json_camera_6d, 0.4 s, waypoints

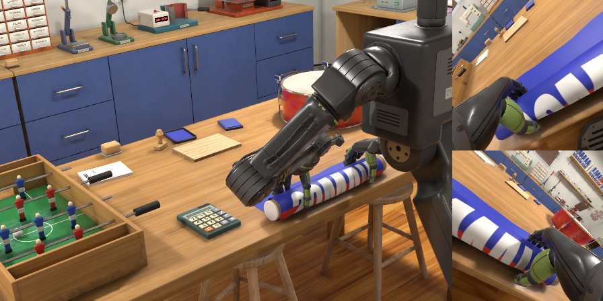R 398 64 1905, -9 83 55, -60 -49 63, 77, tips 15 1 125, 21 93 126, 4 92 125, -13 92 122, -27 94 107. L 194 135 1774, 9 94 33, 61 22 -76, 55, tips 16 -7 124, 21 -77 125, 3 -77 125, -13 -78 122, -28 -75 109. Base. Camera 851, -6 -92 -39
{"right": {"position": [0.398, 0.064, 1.905], "rotation": [-0.796, 0.272, -0.541, -0.599, -0.489, 0.634], "gripper": 0.077, "thumb": [0.015, 0.001, 0.125], "index": [0.021, 0.093, 0.126], "middle": [0.004, 0.092, 0.125], "ring": [-0.013, 0.092, 0.122], "little": [-0.027, 0.094, 0.107]}, "left": {"position": [0.194, 0.135, 1.774], "rotation": [0.789, -0.268, 0.553, 0.608, 0.216, -0.763], "gripper": 0.055, "thumb": [0.016, -0.007, 0.124], "index": [0.021, -0.077, 0.125], "middle": [0.003, -0.077, 0.125], "ring": [-0.013, -0.078, 0.122], "little": [-0.028, -0.075, 0.109]}, "base": [0.000, 0.000, 0.000]}

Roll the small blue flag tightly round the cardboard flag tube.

{"right": {"position": [0.397, 0.064, 1.906], "rotation": [-0.797, 0.274, -0.539, -0.604, -0.311, 0.734], "gripper": 0.077, "thumb": [0.015, 0.001, 0.124], "index": [0.021, 0.092, 0.126], "middle": [0.004, 0.092, 0.125], "ring": [-0.013, 0.093, 0.122], "little": [-0.027, 0.094, 0.107]}, "left": {"position": [0.194, 0.135, 1.774], "rotation": [0.786, -0.270, 0.556, 0.612, 0.216, -0.761], "gripper": 0.040, "thumb": [0.015, -0.021, 0.124], "index": [0.020, -0.071, 0.124], "middle": [0.004, -0.073, 0.124], "ring": [-0.013, -0.077, 0.121], "little": [-0.028, -0.073, 0.109]}, "base": [0.000, 0.000, 0.000]}
